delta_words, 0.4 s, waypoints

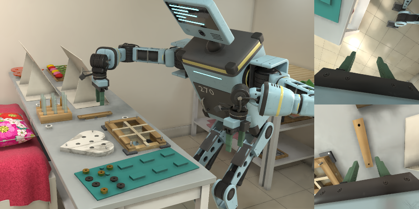R -267 646 1813, 0 100 0, -45 1 89, 48. L 317 640 1328, 0 100 0, 75 0 66, 62. Base. Camera 727, 1 34 94, 100 -3 0

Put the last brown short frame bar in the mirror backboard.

R right 2 down 62 tipaway 1 L right 0 close 1 B500500500
